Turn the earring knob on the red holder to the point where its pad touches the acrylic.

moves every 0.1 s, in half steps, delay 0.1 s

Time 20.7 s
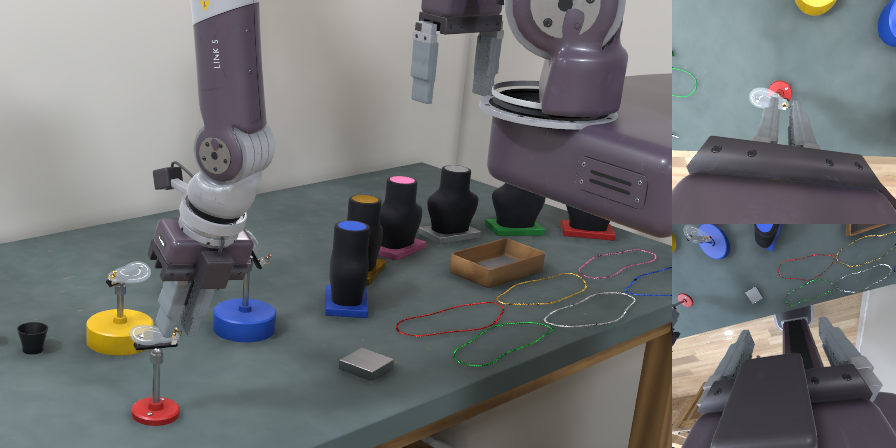C519 R543570593500600499579501562094e590461582 L468627534475595518585512552018e484503523

L502498501500500500497
L502496501
L503496499500500500497
L503498499
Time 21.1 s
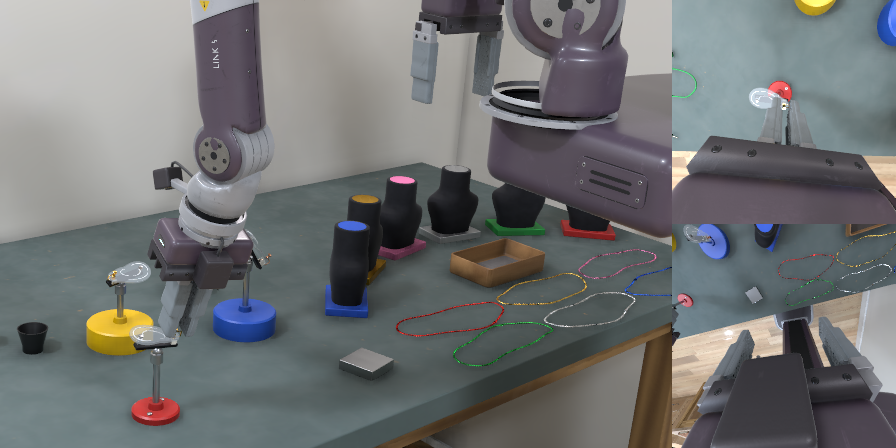C519 R543570593500600499579501562094e590461582 L468627534476595518585512552012e484503523

L502498501500500500497
hold
hold
hold
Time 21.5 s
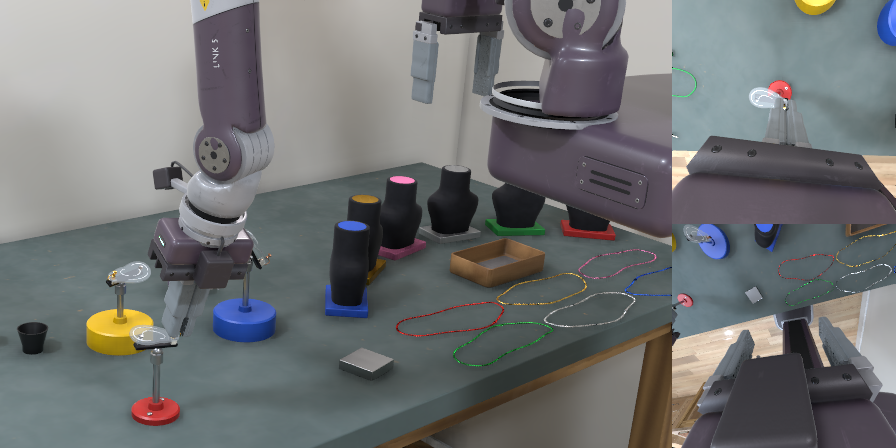C519 R543570593500600499579501562094e590461582 L468627534476595518585512552005e484503523

L502498501497516503500
L502498501489544509506
L502498501481570515500
L502498501476590517500
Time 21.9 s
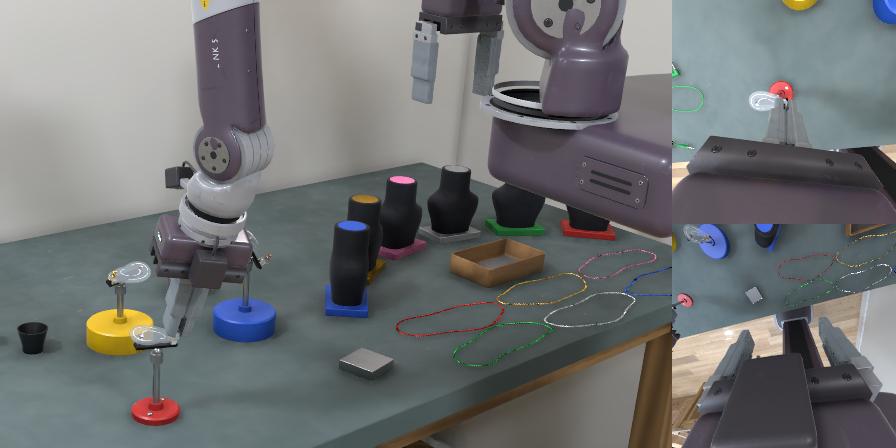C519 R543570593500600499579501562094e590461582 L468627534476595518594518530005e485503523

L502498501475600519500
L502498501475602519500
L503498499473602521500
L503498499473604521500
